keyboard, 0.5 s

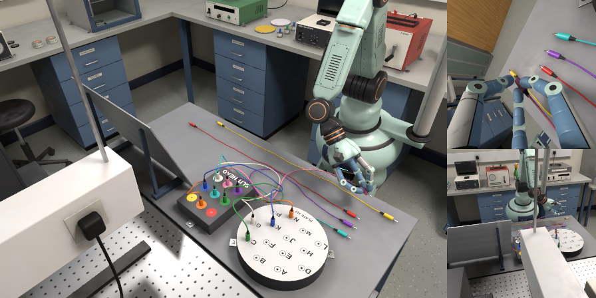R 366 689 654, 42 66 -62, -48 74 47, 14, tips 0 -23 147, 10 0 144, -11 0 145. Base. Camera 766, -3 63 78, 100 4 0

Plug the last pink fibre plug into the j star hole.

> a67 r38 s43 i13 q13 j25 x14
